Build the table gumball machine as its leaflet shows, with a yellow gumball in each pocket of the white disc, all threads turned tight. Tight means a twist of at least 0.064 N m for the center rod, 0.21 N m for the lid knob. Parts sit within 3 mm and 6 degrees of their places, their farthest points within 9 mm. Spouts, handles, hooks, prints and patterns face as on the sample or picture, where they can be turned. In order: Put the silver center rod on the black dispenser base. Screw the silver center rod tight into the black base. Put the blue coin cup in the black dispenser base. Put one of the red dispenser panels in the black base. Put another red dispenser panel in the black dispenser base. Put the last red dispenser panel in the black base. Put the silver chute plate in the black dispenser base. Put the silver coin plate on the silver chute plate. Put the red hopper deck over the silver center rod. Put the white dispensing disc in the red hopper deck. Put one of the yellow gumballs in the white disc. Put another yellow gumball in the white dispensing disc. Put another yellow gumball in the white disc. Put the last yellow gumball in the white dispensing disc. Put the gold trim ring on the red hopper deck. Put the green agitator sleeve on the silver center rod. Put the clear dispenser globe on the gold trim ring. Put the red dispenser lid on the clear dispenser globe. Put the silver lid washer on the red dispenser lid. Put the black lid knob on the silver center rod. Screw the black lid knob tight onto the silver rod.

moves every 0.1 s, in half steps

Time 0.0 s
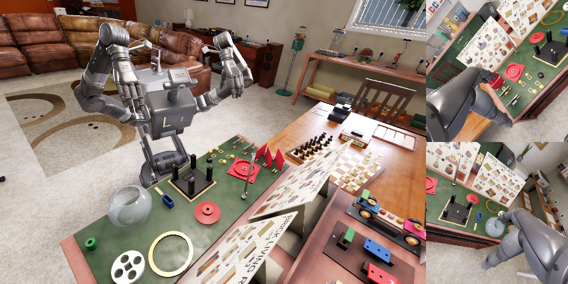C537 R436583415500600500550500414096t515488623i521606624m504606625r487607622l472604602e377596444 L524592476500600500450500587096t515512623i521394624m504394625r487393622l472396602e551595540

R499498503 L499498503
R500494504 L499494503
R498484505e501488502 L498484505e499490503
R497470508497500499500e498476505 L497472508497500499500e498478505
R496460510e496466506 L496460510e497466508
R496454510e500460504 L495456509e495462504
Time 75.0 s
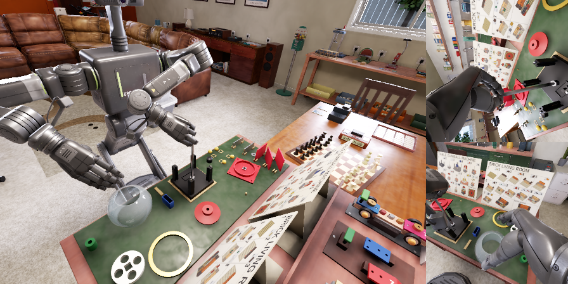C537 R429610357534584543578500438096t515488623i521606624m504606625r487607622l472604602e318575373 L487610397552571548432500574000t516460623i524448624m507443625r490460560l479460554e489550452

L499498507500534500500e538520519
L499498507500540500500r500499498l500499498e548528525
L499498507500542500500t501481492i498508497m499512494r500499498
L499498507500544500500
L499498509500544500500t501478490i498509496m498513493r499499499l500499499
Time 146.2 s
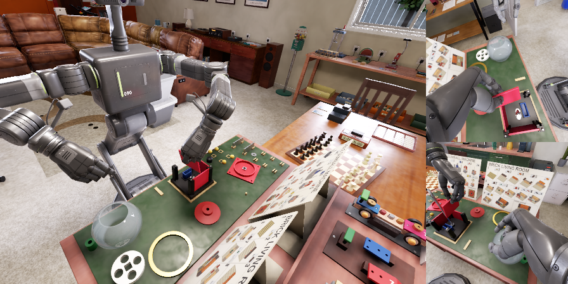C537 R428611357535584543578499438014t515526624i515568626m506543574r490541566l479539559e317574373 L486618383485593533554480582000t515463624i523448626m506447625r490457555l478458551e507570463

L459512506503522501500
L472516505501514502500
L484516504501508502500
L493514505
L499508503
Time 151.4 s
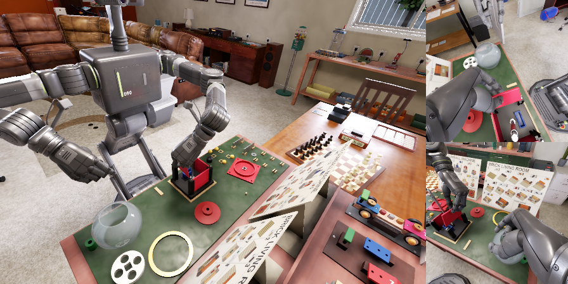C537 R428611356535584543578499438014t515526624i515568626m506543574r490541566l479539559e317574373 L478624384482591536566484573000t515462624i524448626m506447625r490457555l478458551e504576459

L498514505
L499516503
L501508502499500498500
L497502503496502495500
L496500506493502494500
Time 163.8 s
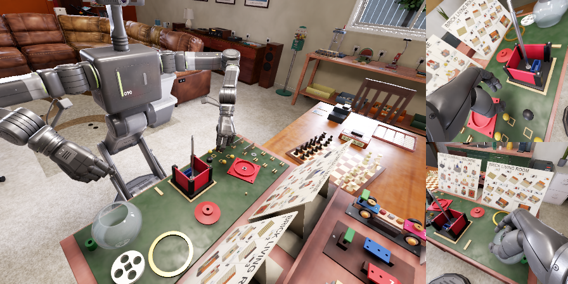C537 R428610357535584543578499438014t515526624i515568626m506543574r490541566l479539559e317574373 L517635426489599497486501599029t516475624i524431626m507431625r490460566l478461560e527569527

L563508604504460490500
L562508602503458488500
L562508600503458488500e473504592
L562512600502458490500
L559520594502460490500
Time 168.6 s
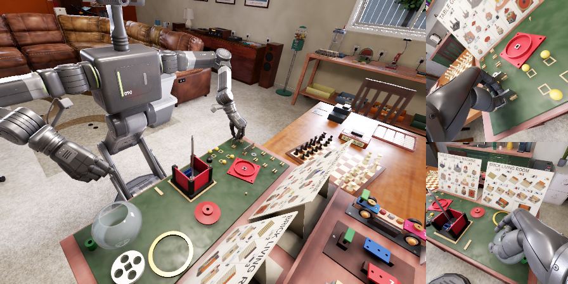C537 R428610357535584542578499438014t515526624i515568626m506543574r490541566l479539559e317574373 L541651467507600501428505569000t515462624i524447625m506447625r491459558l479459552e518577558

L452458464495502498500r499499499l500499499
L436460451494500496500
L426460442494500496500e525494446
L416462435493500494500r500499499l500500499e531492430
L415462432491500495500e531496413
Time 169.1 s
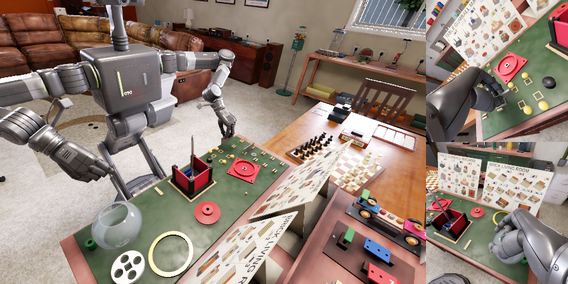C537 R428610357535584542578499438014t515526624i515568626m506543574r490541566l479539559e317574373 L524642453511599495429511569000t515462624i524447625m506447625r490458556l478458551e522575548

L414464430491500495500e530498401
L415464427491500495500e526498387
L415464427493500494500e521494376
L415464427493500494500e512496369
L417466427491500493500e502498367
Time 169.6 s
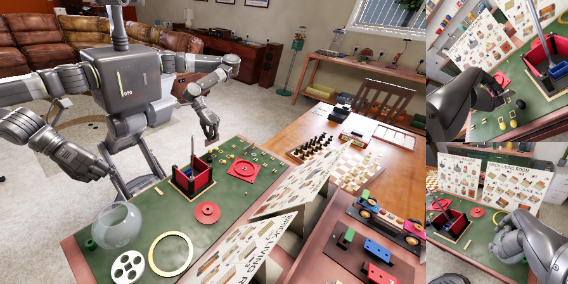C537 R428610357535584542578499438014t515526624i515568626m506543574r490541566l479539559e317574373 L503633435516598488429520568000t515462624i524448625m506447625r490458556l478458551e528575520

L417468427491500493500e490498363
L419472426491500495500e477500362
L422472422491500495500e466502367
L427482424491500495500e459504378
L432488427493500494500e453506388
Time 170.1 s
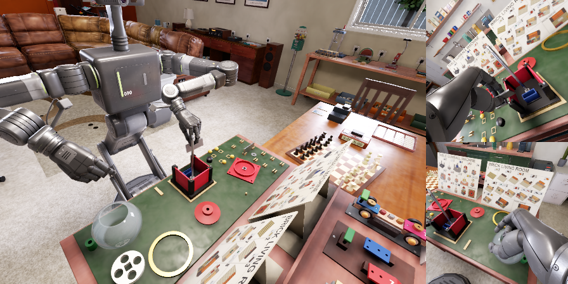C537 R428611357535584543578499437014t515526624i515568626m506543574r490541566l479539559e317574373 L484627415521596481430528566000t515462624i524448625m506447625r490458556l478458551e523575488

L444500439494500496500e456512412
L456506451495500498500e464514435
L470514469495502498500e473514457
L481516482
L492516492
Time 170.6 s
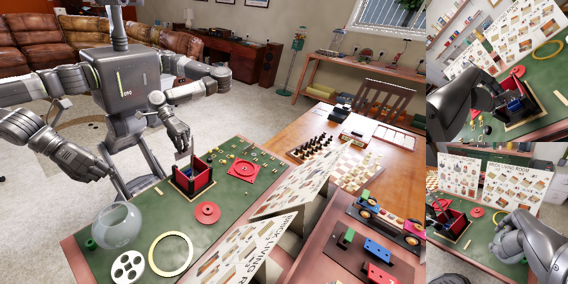C537 R428611357535584543578499438014t515526624i515568626m506543574r490541566l479539559e317574373 L476630406523595478431532566000t515462624i524448625m506447625r490458556l478458551e515578473

L499512498
hold
hold
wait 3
L500498504
hold
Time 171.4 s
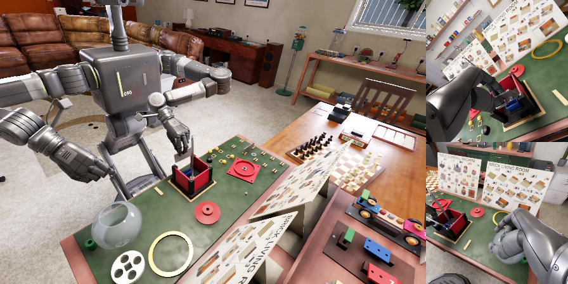C537 R428611357535584543578499438014t515526624i515568626m506543574r490541566l479539559e317574373 L475631405523595478431532566000t515462624i524448625m506447625r490458556l478458551e514579472

hold
L502498504500498500500
hold
hold
L499498498508496508500
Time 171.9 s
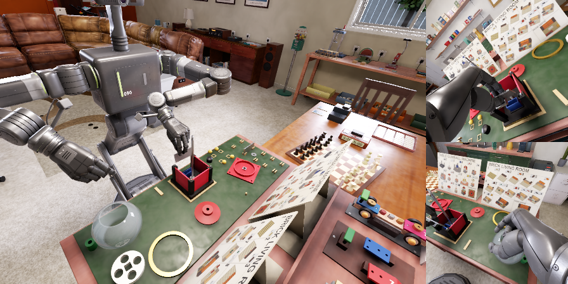C537 R428611357535584543578499438014t515526624i515568626m506543574r490541566l479539559e317574373 L475631406523595478431532565000t515462624i524448625m506447625r490458556l478458551e514579472

L500498496513492514500
L501506497512494512500
L500518500
L501518502
L501510502501498497500
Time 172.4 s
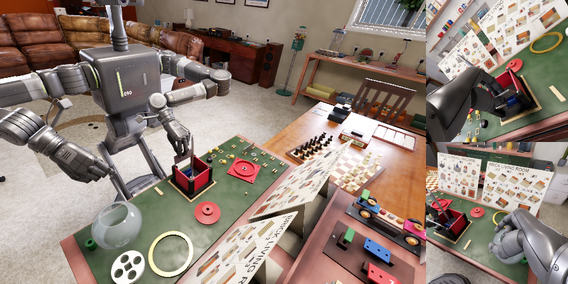C537 R428611357535584543578499438014t515526624i515568626m506543574r490541566l479539559e317574373 L475634405517597486427522565000t515462624i524448625m506447625r490458556l478458551e514581472

L501502502503498497500
L498502501504498494500
L497502503505498496500
L497502503
L498502505503500501500e495494493
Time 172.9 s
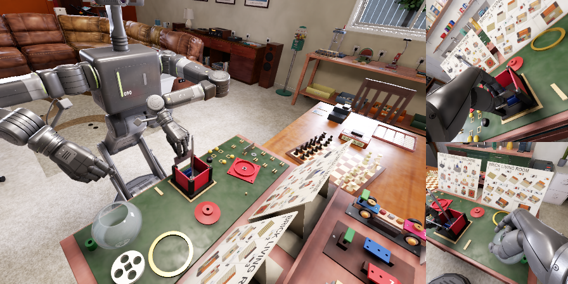C537 R428611357535584543578499438014t515526624i515568626m506543574r490541566l479539559e317574373 L475635405520597489426523564000t515462624i524448625m506447625r490458556l478458551e512582470

L499502503503500503500
L504502498510500509500
L507504495515500515500
L507502497513500514500
hold
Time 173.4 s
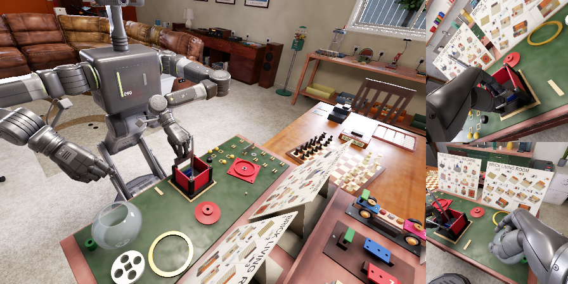C537 R428611357535584543578499438014t515526624i515568626m506543574r490541566l479539559e317575373 L475636405512599497425512565000t515462624i524448625m506447625r490458556l478458551e513581471

L501498502
hold
hold
L501502502503500503500
L504506498509500507500
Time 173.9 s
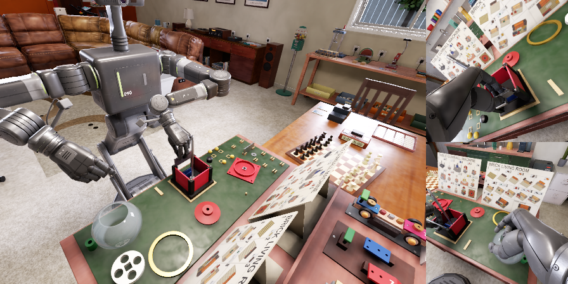C537 R428611357535584543578499438014t515526624i515568626m506543574r490541566l479539559e317575373 L475637405511599498425510565000t515462624i524447625m506447625r490458556l478458551e513581471

L507518497514500512500
L507530497514502513500
L506544498511502511500
L502550499507500506500e495522498
L501546502
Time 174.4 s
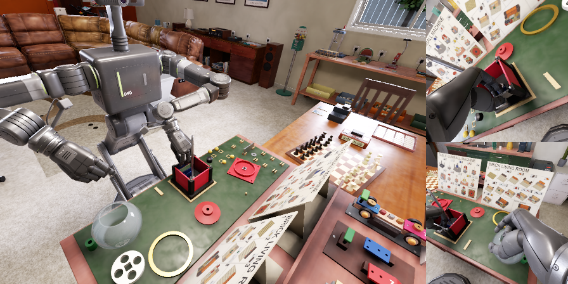C537 R428610357535584543578499438014t515526624i515568626m506543574r490541566l479539559e317574373 L476645404503600508425497566000t515462624i524447625m506447625r490458556l478458551e513586472

L501534502
L501522502
L501510502
hold
hold
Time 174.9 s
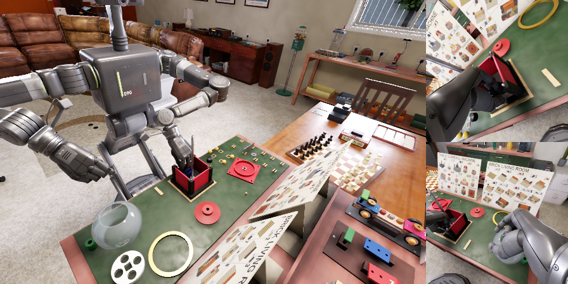C537 R428611357535584543578499438014t515526624i515568626m506543574r490541566l479539559e317574373 L476651404503600508425497566000t515462624i524448625m506447625r490458556l478458551e512588471

hold
Lt501492497i499505498m500504498
Lt499500500i500501500m500501500
Lt500501500i500499500m500499500
L501496502t500501500i500498500m500498500
L501494502t500501500i500497500m500498500
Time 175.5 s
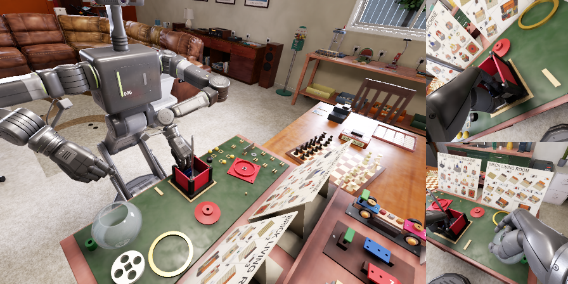C537 R428611357535584543578499438014t515526624i515568626m506543574r490541566l479539559e317574373 L476651404503600508425497566004t515465624i524446626m506445625r490458556l478458551e513588472

L501490502t500502500i500497500m500497500
L500486504t500508500i500490500m500491500r500500503l500501503
L499478507t500511500i500487500m500488500r500501504
L499468518498500501500t501508500m500489500r500502507l501502506
L500456530497500499500i499495500m500491500
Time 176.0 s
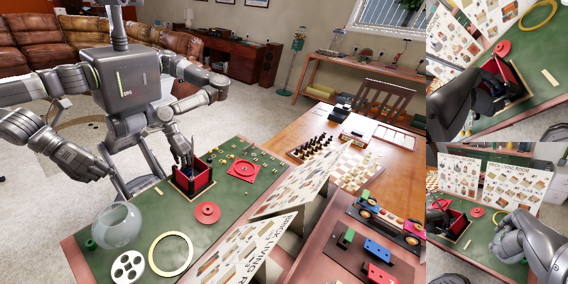C537 R428611357535584543578499437014t515526624i515568626m506543574r490541566l479539559e317574373 L475647405502600508425497566025t515474624i524433626m507435625r490459561l478460555e513587472

L503450549496500500500m499493500r500500504l500500503
L506448560494500500500r500500502l500500502e526470537
L517456571494502500500m500501501r500500502e534472555
L532462576494502500500r500500502e540476574
L554474573492502501500l501500501e544482599
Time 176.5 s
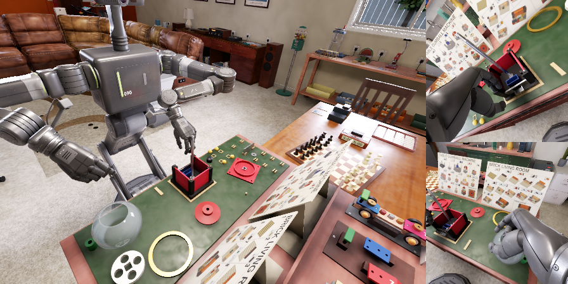C537 R428610357535584543578499438014t515526624i515568626m506543574r490541566l479539559e317574373 L478637417503600503426500567030t515475624i523432626m506429626r490460565l478461559e521581484

L574484567491502499500
L593494561491502499500
L603502559494502500500
L608506556492500501500e515494648
L608506554491500499500
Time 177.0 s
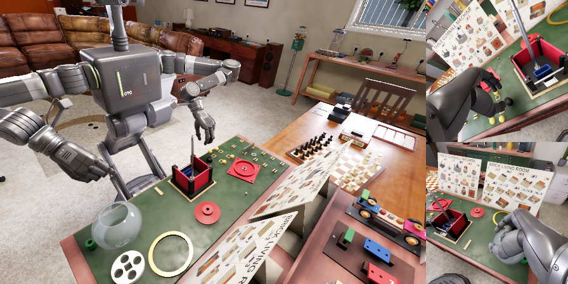C537 R428610357535584543578499438014t515526624i515568626m506543574r490541566l479539559e317575373 L500635434502600495427505568029t515475624i523432626m506431626r490460566l479461559e528579516

L609506554491502499500
L609508554491502499500
L609514552492502501500
L609518552491500499500
L610524549491500499500e471496582
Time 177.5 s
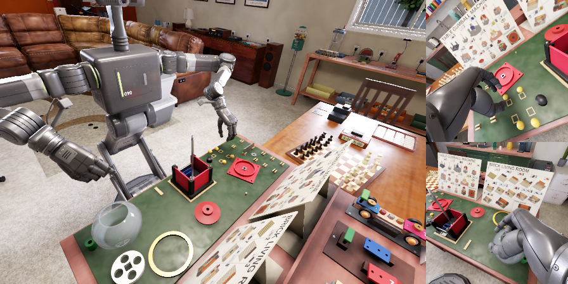C537 R428610357535584543578499437014t515526624i515568626m506543574r490541566l479539559e317575373 L527638446502599488428510568029t515475624i523432626m506431626r490460566l479461559e523579546

L607528548491502499500e474496561
L604530545491502499500e478496546
L600532542491500499500
L587534537492500501500
L572536531494502500500
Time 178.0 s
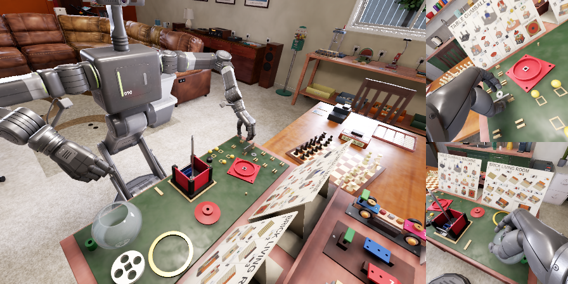C537 R428610357535584542578499438014t515526624i515568626m506543574r490541566l479539559e317574373 L551645457502598481428515568029t515475624i523432626m506431626r490460566l479461559e518579557

L555532522
L537526515497500499500
L520518507
L507514501
L502508499
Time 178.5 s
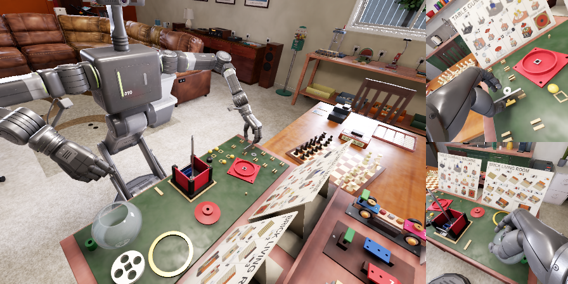C537 R428610357535584542578499438014t515526624i515568626m506543574r490541566l479539559e317574373 L560652460502598479429516568029t515475624i523432626m506431626r490460566l479461559e518580557

hold
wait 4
L499498498
hold
hold
hold
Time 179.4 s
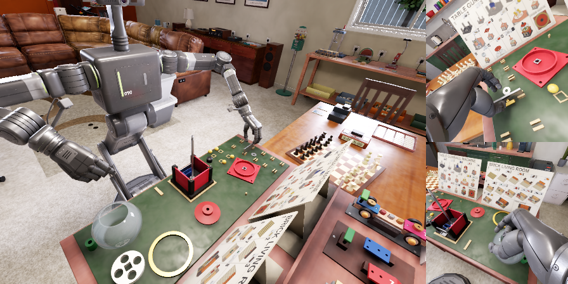C537 R428610357535584542578499438014t515526624i515568626m506543574r490541566l479539559e317574373 L560652460502598479429516568029t515475624i523432626m506431626r490460566l479461559e518580556

L500504500t500497500i500503500m500504500
L502512499501500502500t500495500i500506500m500506500
L502520499t500495500m500506499
L502526499503500501500t500495500i500506500m500506499
L501524497t500496500i500506500m500506500
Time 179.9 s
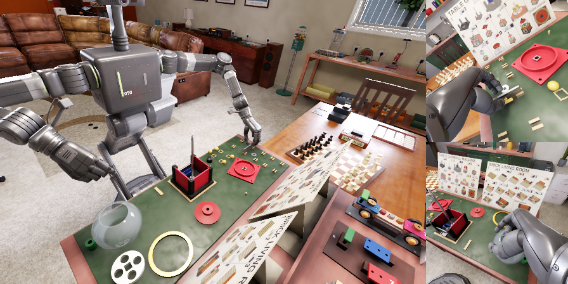C537 R428610357535584542578499438014t515526624i515568626m506543574r490541566l479539559e317574373 L560656460501598480428515568015t515469624i523439626m506439625r490460566l479461559e519581555

L501518497t500496500i500506500
Lt499496500i500506500m500505500
Lt499495500i500506500m500506500
Lt500495500i500506500m500506500
Lt500495500i500502499m500505500
